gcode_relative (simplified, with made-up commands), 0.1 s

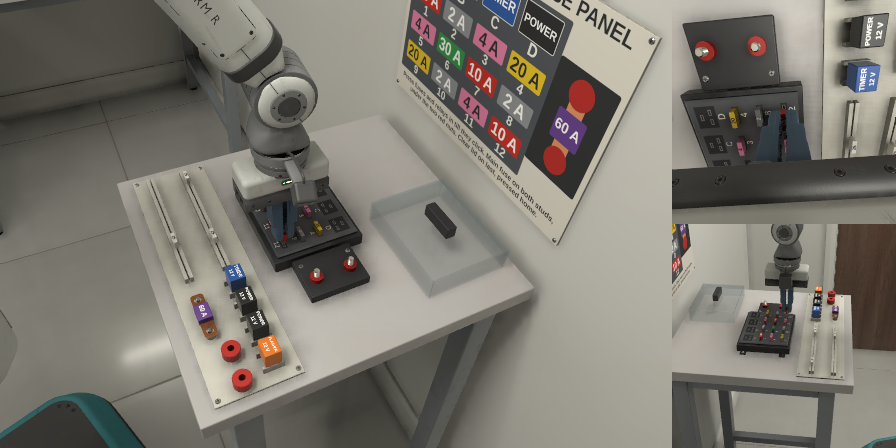R 497 -195 53, 0 0 -100, -95 33 0, 4. Camera 153 -598 626, 51 46 -73, 70 -71 5

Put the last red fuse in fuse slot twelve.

G91 G1 X0.6 Y1.1 Z-4.3 A0.0 B0.0 C0.0 S0.4
